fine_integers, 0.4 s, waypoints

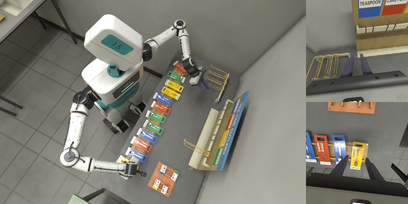R 463 -308 73, -14 -3 -99, 22 -98 0, 67. L 497 413 218, 74 19 -64, 29 -95 5, 26. Base. Camera 543 -257 1311, -21 29 -93, 71 70 5
46294,-30837,7263,31037,3455,-2187,6674,49673,41288,21766,-27413,-4478,-12884,2600,0,0,0

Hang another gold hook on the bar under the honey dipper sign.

46325,-30815,7277,31026,3456,-2185,6674,44983,55595,15245,-26447,-4090,-13667,2600,2,1,0
